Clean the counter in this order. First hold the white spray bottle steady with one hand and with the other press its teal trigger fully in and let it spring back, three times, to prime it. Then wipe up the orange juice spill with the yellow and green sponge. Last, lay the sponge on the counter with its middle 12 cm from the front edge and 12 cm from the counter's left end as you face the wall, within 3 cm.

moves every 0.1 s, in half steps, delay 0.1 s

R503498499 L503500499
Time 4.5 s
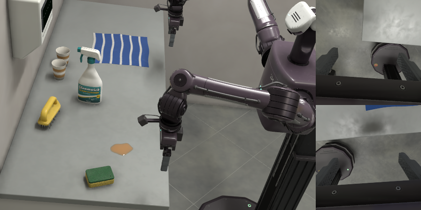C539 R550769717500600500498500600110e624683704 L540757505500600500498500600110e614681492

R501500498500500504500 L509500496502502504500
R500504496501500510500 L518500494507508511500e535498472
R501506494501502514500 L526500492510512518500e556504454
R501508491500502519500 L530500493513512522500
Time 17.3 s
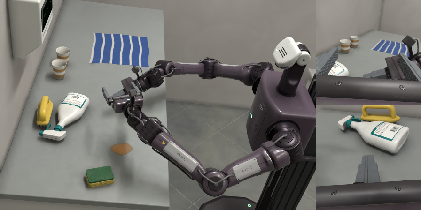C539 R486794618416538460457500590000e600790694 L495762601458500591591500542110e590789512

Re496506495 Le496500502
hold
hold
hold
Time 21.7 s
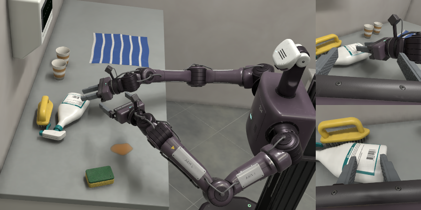C539 R461794621412547502502501600036e584785668 L491769584434520573573493568110e595792503

R554536495499518478494e501518479 L476536467488472486500
R533554499500512484500 L475538471488472486460
R509554505501506491494 L473544474487472483500
R489542510 L470544477487472483500
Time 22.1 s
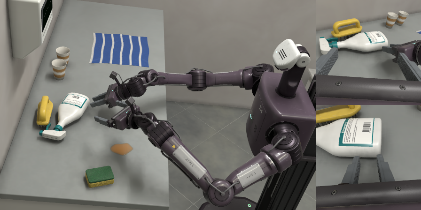C539 R468803620418557510511500599024e585788666 L485777578424532557558492581110e594791503

R479524511500500500494 L470544480488472486500
R479506511500500500500 L472544481488470486500
R479496511500500500494 L473544479488472486500
R479496511 L474540482488474486500
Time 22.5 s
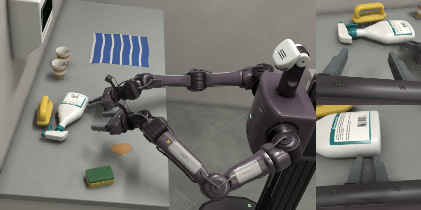C539 R464808623419557510512500599012e584788664 L478787573419546536538495592070e591789507

R479498511500500500496 L477536484489476487500
R480500509 L483528485492480490500
R480496509500500500497 L488520488495486492500
R484496507 L492512493496490495500
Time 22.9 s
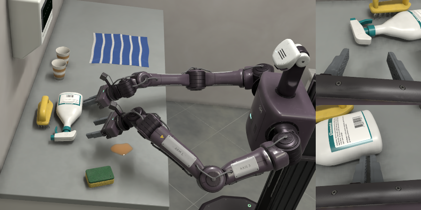C539 R458808625419558510512499599000e582784660 L473795569419556518521499598070e587786514

R492496505 L499506497
hold
R504498500
hold
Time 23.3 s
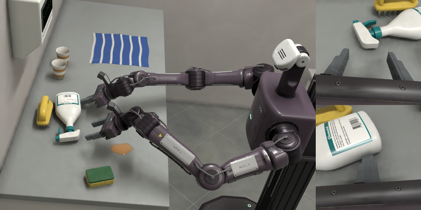C539 R456807626419558510512499599000e582783659 L472796569419557515518500598070e587786515

L503498499
hold
L502498501
hold
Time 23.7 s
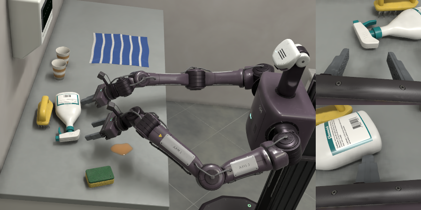C539 R456807626419558510512499599000e582783659 L472797569419557515519500598070e587786515

hold
hold
R519486500 L500500504500494500495
R536472498500498500500 L496504507500486500500
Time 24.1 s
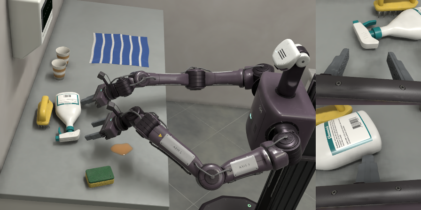C539 R458807626419558510512499599000e582784661 L472797569419557514517500599070e587785516

R552456503505490499500 L492508509500482500500
R559448510512482496540e509504538 L489512510500478500500
R557450514516476493540e506494532 L488514512500476500497
R551458517517474492540e505496522 L487514511500476500500
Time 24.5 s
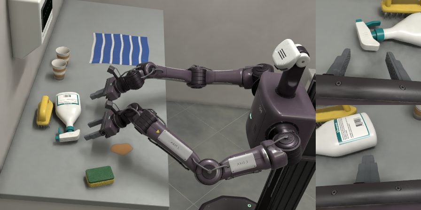C539 R468798627419558506502493600000e584786668 L469799571418558503503500600062e585785520

R546462516518472490540e502492515 L481516507500478500500
R545464515518474490540 L478520505500482500500
R538466514516478493540 L476520502499488502500
R533472511513480494500 L475520499499494502500
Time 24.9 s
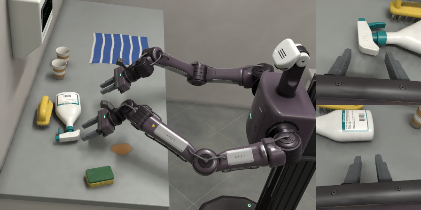C539 R478789631423563498480479596039e585784673 L463804573419558489487500599062e583782531

R525480506509486496500 L479516496
R517486503507492497500 L486510496
R511492502 L495506497
R505496499501498498500
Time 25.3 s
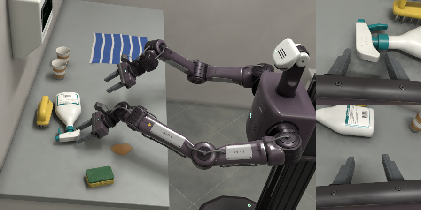C539 R482786633424565495473475593051e585783674 L459807572419558488486500599062e582780534

hold
L504496498500500500495
L504498498
hold
